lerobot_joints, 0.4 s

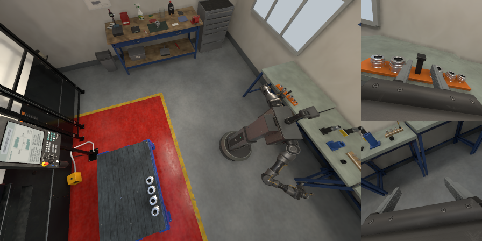R joints -52 38 71 115 -57 1 -119, 284 -641 936, 83 0 -56, 0 -100 0, 110. L joints 24 66 -69 88 54 -28 -112, 583 613 908, 93 36 -2, 36 -93 0, 47. Torso joints 735. Base. Camera -1009 -433 2422, 0 40 -92, 100 -3 -1
{"right_j1.pos": -51.8, "right_j2.pos": 38.2, "right_j3.pos": 70.7, "right_j4.pos": 114.8, "right_j5.pos": -56.7, "right_j6.pos": 0.9, "right_j7.pos": -119.2, "right_grip.pos": 100, "left_j1.pos": 23.9, "left_j2.pos": 66.2, "left_j3.pos": -69.3, "left_j4.pos": 87.7, "left_j5.pos": 54.1, "left_j6.pos": -28.1, "left_j7.pos": -112.3, "left_grip.pos": 43, "t1.pos": 735.1, "forward.pos": 0.0, "left.pos": 0.0, "turn_left.pos": 0.0}

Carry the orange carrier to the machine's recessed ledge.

{"right_j1.pos": -51.8, "right_j2.pos": 38.2, "right_j3.pos": 70.7, "right_j4.pos": 114.8, "right_j5.pos": -56.7, "right_j6.pos": 0.9, "right_j7.pos": -119.2, "right_grip.pos": 100, "left_j1.pos": 27.4, "left_j2.pos": 60.6, "left_j3.pos": -68.2, "left_j4.pos": 75.4, "left_j5.pos": 47.9, "left_j6.pos": -22.6, "left_j7.pos": -107.5, "left_grip.pos": 43, "t1.pos": 735.2, "forward.pos": 0.0, "left.pos": 0.0, "turn_left.pos": 0.0}
